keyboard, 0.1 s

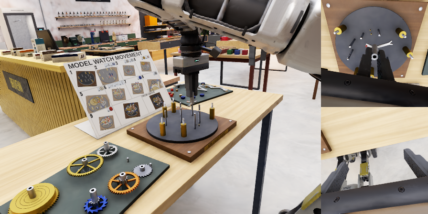R 383 153 860, 0 100 0, 69 0 73, 110. L 88 210 663, 0 100 0, -82 0 -58, 12. Base. Camera 363, -3 36 93, 100 7 0

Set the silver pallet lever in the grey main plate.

L> d7 f6 w5 e1 x12
